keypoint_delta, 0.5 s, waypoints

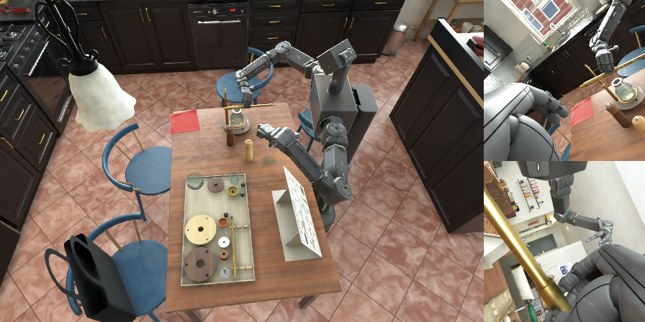R 25 1194 1248, -16 65 -75, 47 -62 -63, 12, tips 13 25 104, 17 50 105, 2 50 105, -11 50 103, -23 47 92. L 101 970 818, -12 97 23, 47 26 -85, 67, tips 13 1 105, 20 -79 105, 6 -79 105, -9 -34 55, -18 -33 50. Base. Camera 1516, 0 81 58, 100 0 0

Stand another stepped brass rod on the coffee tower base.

R513566518516438448485441474t497518494i500493498m502491496r500499499l500500500 L500500500498499504502501496t500500500i500500500m500500500r500500500l500500500 B500500500
